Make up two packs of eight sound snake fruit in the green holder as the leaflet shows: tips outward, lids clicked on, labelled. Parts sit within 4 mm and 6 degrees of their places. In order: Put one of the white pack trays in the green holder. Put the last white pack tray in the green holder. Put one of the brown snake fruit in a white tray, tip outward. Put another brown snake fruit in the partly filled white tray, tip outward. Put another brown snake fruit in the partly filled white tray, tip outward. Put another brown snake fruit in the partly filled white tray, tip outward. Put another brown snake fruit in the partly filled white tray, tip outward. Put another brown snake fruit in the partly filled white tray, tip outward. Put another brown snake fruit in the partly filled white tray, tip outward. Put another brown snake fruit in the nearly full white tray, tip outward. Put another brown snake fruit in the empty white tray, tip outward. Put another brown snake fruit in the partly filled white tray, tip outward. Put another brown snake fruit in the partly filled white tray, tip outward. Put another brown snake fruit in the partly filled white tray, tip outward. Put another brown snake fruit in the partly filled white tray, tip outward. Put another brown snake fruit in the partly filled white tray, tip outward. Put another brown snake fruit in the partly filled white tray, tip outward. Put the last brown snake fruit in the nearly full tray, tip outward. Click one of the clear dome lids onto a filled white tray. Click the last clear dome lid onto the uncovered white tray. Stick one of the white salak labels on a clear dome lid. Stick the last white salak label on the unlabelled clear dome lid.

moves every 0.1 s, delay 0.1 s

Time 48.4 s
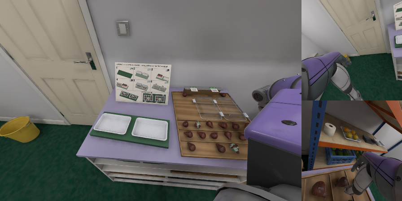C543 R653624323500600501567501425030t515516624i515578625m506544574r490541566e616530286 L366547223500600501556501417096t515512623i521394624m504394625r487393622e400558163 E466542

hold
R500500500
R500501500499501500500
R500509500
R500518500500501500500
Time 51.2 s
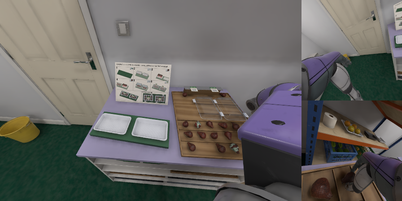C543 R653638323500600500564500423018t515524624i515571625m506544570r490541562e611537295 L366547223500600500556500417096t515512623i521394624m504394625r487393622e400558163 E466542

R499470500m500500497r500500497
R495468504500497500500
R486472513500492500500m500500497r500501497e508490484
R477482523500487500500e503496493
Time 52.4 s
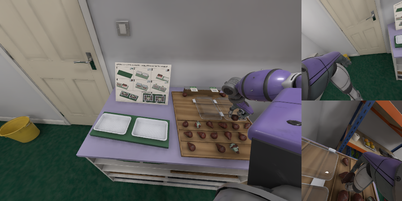C543 R622622349500600499596500471019t515524624i515570625m506545563r490543556e611534296 L366547223500600500556500417096t515512623i521394624m504394625r487393622e400558163 E466542

R459498524501481500500
R458498524501480500500
R458499522500480500500
R457500520500481500500
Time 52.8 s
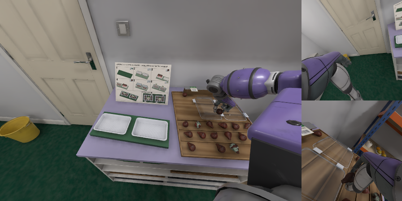C543 R604621360500600500600500500019t515524624i515570625m506545563r490543556e607537302 L366547223500600500556500417096t515512623i521394624m504394625r487393622e400558163 E466542

R455499519500481500500
R455499517500481501500
R455499515500480501500
R455499513501480500500
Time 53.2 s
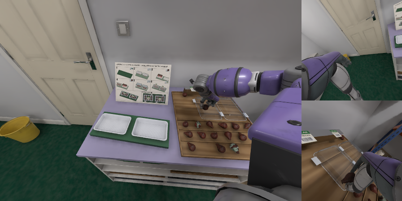C543 R585621368500600499596500528019t515524624i515570625m506545563r490543556e602540307 L366547223500600500556500417096t515512623i521394624m504394625r487393622e400558163 E466542

R453500511501481500500
R452500509500481500500e485503514
R453500507500481500500e484503514
R452499505500480501500
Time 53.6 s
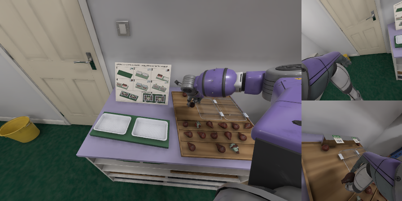C543 R565620372500600500584500554019t515524624i515570625m506545563r490543556e595542313 L366547223500600500556500417096t515512623i521394624m504394625r487393622e400557163 E466542

R452500502500480501500
R453500501500481500500
R452500499500481500500
R452500496500481501500
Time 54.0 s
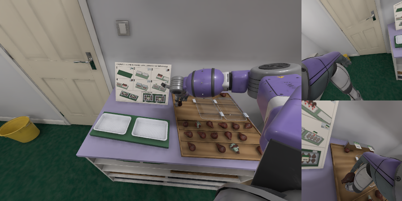C543 R545620374500600500565500576019t515524624i515570625m506545563r490543556e588545318 L366547223500600500556500417096t515512623i521394624m504394625r487393622e400557163 E466542

R452501493500480501500
R452501492501480500500e481503510
R454501490501481500500
R453500488500481500500
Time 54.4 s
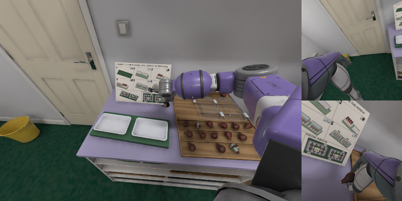C543 R524621371500600500540500592019t515524624i515570625m506545563r490543556e580547323 L366547223500600501556501417096t515512623i521394624m504394625r487393622e400558163 E466542

R454501486499481500500
R455501485500480501500
R455501483500480501500e480503507
R456501482500481500500e478502508
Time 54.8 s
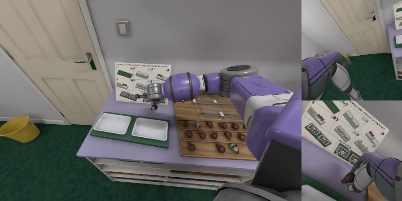C543 R505621365500600500512500599019t515524624i515570625m506545563r490543556e571550326 L366547223500600500556500417096t515512623i521394624m504394625r487393622e400558163 E466542

R455501480500480500500e477503507
R457502479500480500500e478504505
R457500478500480501500e477503505
R458501477500481501500e477504504
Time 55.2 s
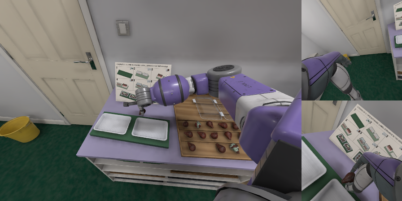C543 R485622357500600500483500598019t515524624i515570625m506545563r490543556e561551329 L366547223500600501556501417096t515512623i521394624m504394625r487393622e400558163 E466542

R459502476500481500500e476504503
R459501474500480500500e475503502
R461502474500481500500e475503502
R465501477500483501500e478502501
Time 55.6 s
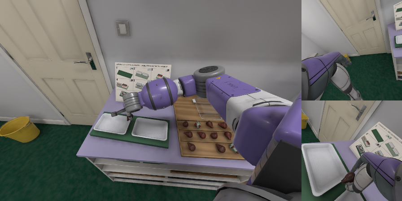C543 R468623346501600500455500590019t515524624i515570625m506545563r490543556e550553330 L366547223500600500556500417096t515512623i521394624m504394625r487393622e400558163 E466542

R475501483500488501500
R484500489499492501500
hold
R499500499500499500500
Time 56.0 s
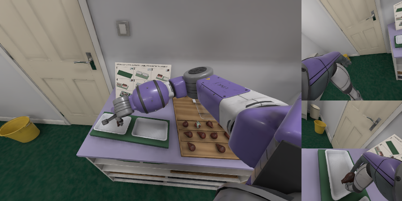C543 R458623340500600500442500581019t515524624i515570625m506545563r490543556e545553330 L366547223500600500556500417096t515512623i521394624m504394625r487393622e400558163 E466542

hold
hold
R501510500
R501520501499501500500
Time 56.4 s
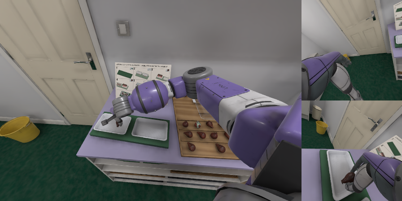C543 R458624340500600500441500581019t515524624i515570625m506545563r490543556e545554330 L366547223500600501556500417096t515512623i521394624m504394625r487393622e400558163 E466542

R501524501
R500521501
R501517501
R501513500
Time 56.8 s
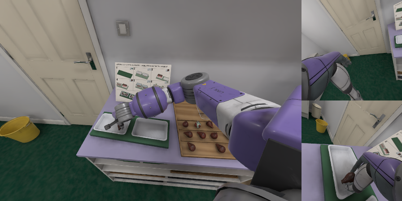C543 R459633340500600499442501581019t515524624i515570625m506545563r490543556e544559328 L366547223500600501556500417096t515512623i521394624m504394625r487393622e400558163 E466542

R500510500e498503499
R500509500e497502500
R500506501
hold
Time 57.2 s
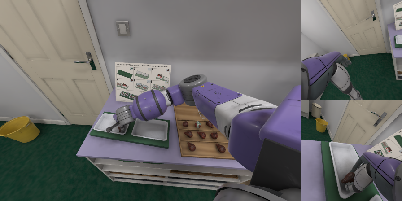C543 R459637340500600499442501581019t515524624i515570625m506545563r490543556e543560328 L366547223500600500556500417096t515512623i521394624m504394625r487393622e400558163 E466542

hold
hold
Rt499508498i501492498
Rt500503500i501497500
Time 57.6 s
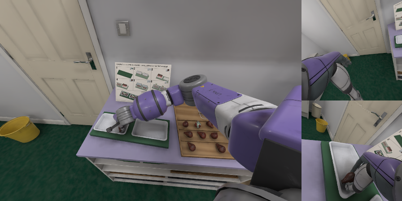C543 R459637340500600499442500581019t515524624i515570625m506545563r490543556e543560328 L366547223500600501556500417096t515512623i521394624m504394625r487393622e400558163 E466542

Rt500499500i500501500
Ri500502500
Rt501499500i500502500
Rt500498500i500502500
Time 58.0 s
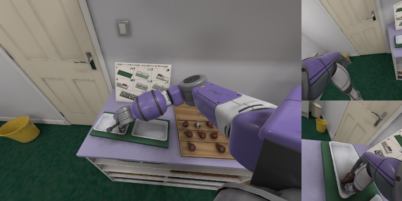C543 R459637340500600499442501581022t515522625i515573625m506545563r490543556e543560328 L366547223500600501556500417096t515512623i521394624m504394625r487393622e400558163 E466542

Rt500496500i500503500
hold
Rm500499504r500499503
Rm500499506r500499505
R500499500m500500507r500499505
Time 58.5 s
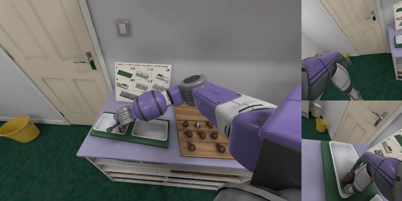C543 R459637340500600499442501581026t515518625i515576625m506544566r490542559e543560328 L366547223500600501556500417096t515512623i521394624m504394625r487393622e400558163 E466542

R500494500m500500506r500499506
R500488500m500500505r500499505
R500479500m500500504r500499504
R502473501500501500500
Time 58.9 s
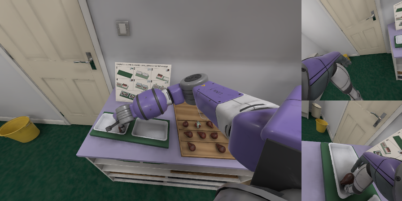C543 R459632340500600499442500581027t515518625i515576625m506544573r490541565e545558329 L366547223500600501556500417096t515512623i521394624m504394625r487393622e400558163 E466542

R511471504500505500500
R523475508500509500500e520484503
R537484512500514500500e529487501
R547493514500517500500e534493498
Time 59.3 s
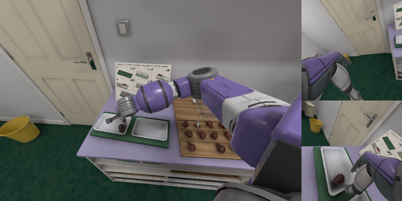C543 R468622343499600500453500588027t515518625i515576625m506544574r490540566e553552330 L366547223500600501556501417096t515512623i521394624m504394625r487393622e400558163 E466542

R552499514499519499500e537496495
R552498514499519499500e536495493
R552498513500519500500e535494492
R553499512500519500500
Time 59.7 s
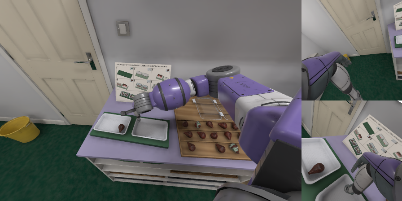C543 R490621349499600499479501598027t515518625i515576625m506544574r490540566e569550327 L366547223500600501556500417096t515512623i521394624m504394625r487393622e400558163 E466542

R551499510500519499500
R552499509500519499500
R554500508500520499500
R554500508500520500500
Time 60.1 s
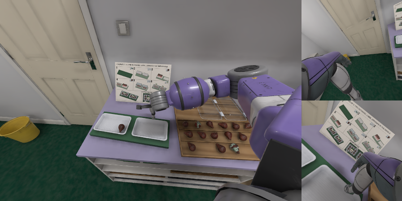C543 R513620353499600500508500600027t515518625i515576625m506544574r490540566e583548321 L366547223500600501556501417096t515512623i521394624m504394625r487393622e400557163 E466542

R552501505500519500500
R554500505500519499500
R554501503500519499500
R553501502500519499500
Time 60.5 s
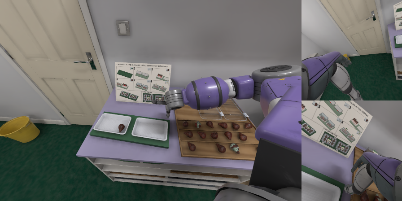C543 R536621354499600500535500594027t515518625i515576625m506544574r490540566e595544313 L366547223500600501556501417096t515512623i521394624m504394625r487393622e400557163 E466542

R555501501500520499500
R553501500500519500500
R554501498500519500500
R553501497500519500500
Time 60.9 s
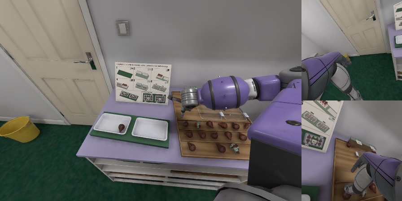C543 R559621354499600500560500580027t515518625i515576625m506544574r490540566e605539304 L366547223500600501556501417096t515512623i521394624m504394625r487393622e400557163 E466542

R553502495499519499500
R554502495500519499500
R554503494500519500500e514491481
R554503492500520500500e513493480
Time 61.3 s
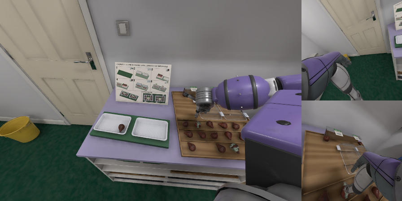C543 R582622352499600500580501560027t515518625i515576625m506544574r490540566e611534295 L366547223500600501556500417096t515512623i521394624m504394625r487393622e400557163 E466542

R553502491500520500500
R553503490500519499500
R552503489499519499500
R548503489500518500500
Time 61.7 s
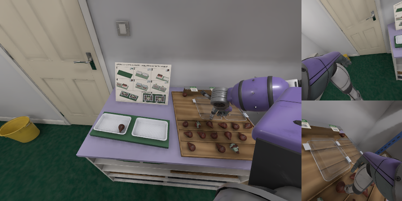C543 R604623347499600500594501535027t515518625i515576625m506544574r490540566e615531288 L366547223500600501556500417096t515512623i521394624m504394625r487393622e400558163 E466542

R540502490500515500500
R528502493500510499500
R514501497500505499500
hold
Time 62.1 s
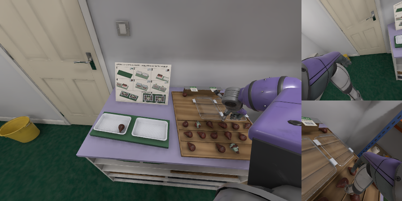C543 R617624344500600500598500519027t515518625i515576625m506544574r490540566e616529285 L366547223500600501556500417096t515512623i521394624m504394625r487393622e400558163 E466542

hold
hold
hold
R499509499t500498500i500502500
R499518499500501500500
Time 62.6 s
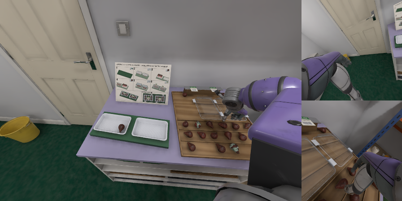C543 R617626344500600500598500519027t515517625i515576625m506544574r490540566e616530286 L366547223500600501556501417096t515512623i521394624m504394625r487393622e400558163 E466542

R500522499500502500500
R500523500500502500500
R500519499
R499514500
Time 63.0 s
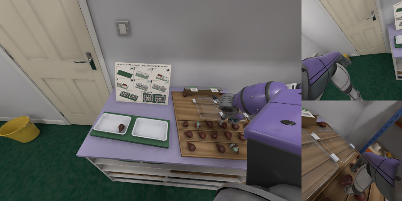C543 R616635344500600500599500517029t515516625i515578625m506544574r490540566e613533292 L366547223500600500556500417096t515512623i521394624m504394625r487393622e400558163 E466542

R500511500
R500510500
R500506500
hold
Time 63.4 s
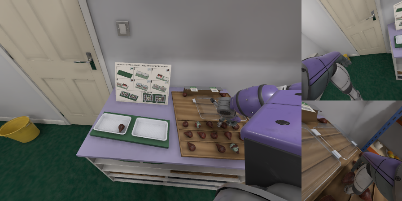C543 R616639344500600500599500517029t515516625i515578625m506544574r490540566e612535294 L366547223500600501556500417096t515512623i521394624m504394625r487393622e400558163 E466542

hold
Rt500504500i500497500
Rt500506500i500495500
Ri500495500
Rt500505500i500495500
Rt500505500i500495500
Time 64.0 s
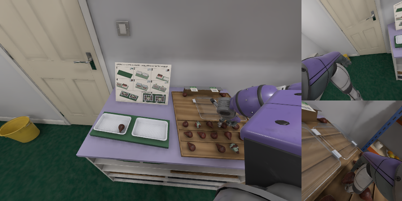C543 R616639344500600500599500517022t515521625i515573626m506544574r490540566e612535294 L366547223500600501556500417096t515512623i521394624m504394625r487393622e400558163 E466542

Rt500501500i500499500
Rt500504499i500495499
Rt501508498i501491498m500500497r500500498
Rt501512497i501488497r500500497
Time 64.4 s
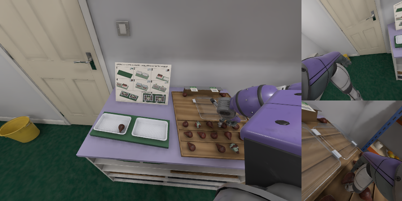C543 R616639344500600500599500517020t515523624i515571625m506544573r490540565e612535294 L366547223500600501556500417096t515512623i521394624m504394625r487393622e400558163 E466542

R500494500m500500497
R500485500i502488498m500500497r500500497
R500474500m500500497r500500497
R497466501500499500500i501489498m500500497e511491479
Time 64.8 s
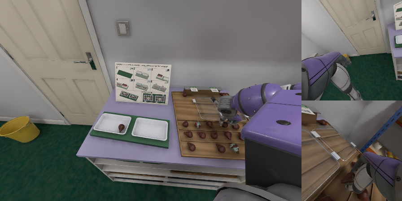C543 R616633344500600500599500517018t515524624i516570625m507544569r490540561e614532291 L366547223500600500556500417096t515512623i521394624m504394625r487393622e400558163 E466542

R486468503500495500500m500500497r500500497e507494485
R471476507500490500500e502497495
R457487510499485500500m500500497r500501497e498503505
R447493513500482500500
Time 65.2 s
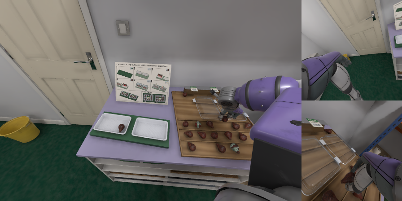C543 R605622347500600500596500529018t515524624i515570625m507544566r490541558e615531287 L366547223500600501556501417096t515512623i521394624m504394625r487393622e400557163 E466542

R444498512500480500500t500511498m500500497
R444499510500480500500m500501498r500501499
R442498509500480500500
R444498508500481500500
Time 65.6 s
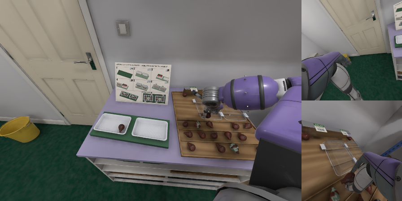C543 R581621351501600500583499556019t515524624i515570625m507545563r490542556e610535296 L366547223500600500556500417096t515512623i521394624m504394625r487393622e400558163 E466542

R445499507500481501500r500501499
R443499506500481501500
R442499505500480500500
R443499504500480500500
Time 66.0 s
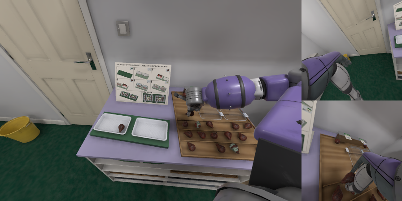C543 R557621354500600500564500577019t515524624i515570625m507545563r490543556e603540306 L366547223500600500556500417096t515512623i521394624m504394625r487393622e400558163 E466542

R444499502500481501500
R443499501500481501500
R443500500500481500500
R443500499500480500500e469508522
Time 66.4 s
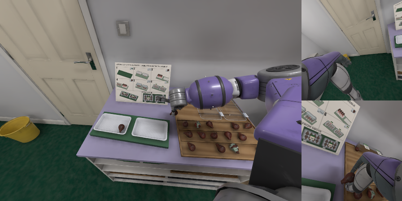C543 R533621355500600500540500592019t515524624i515570625m507545563r490543556e592546316 L366547223500600500556500417096t515512623i521394624m504394625r487393622e400558163 E466542

R443500498500480500500
R444499497500481501500
R443500495500481501500
R444501493500480500500
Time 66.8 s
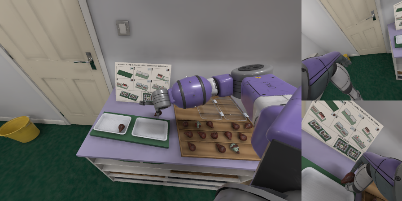C543 R509620354500600500512500599019t515524624i515570625m507545563r490543556e578549323 L366547223500600500556500417096t515512623i521394624m504394625r487393622e400557163 E466542

R443501492500480500500e463506513
R444501492500481501500e463503511
R444501491500481501500e463504509
R446502489500481501500e463505507
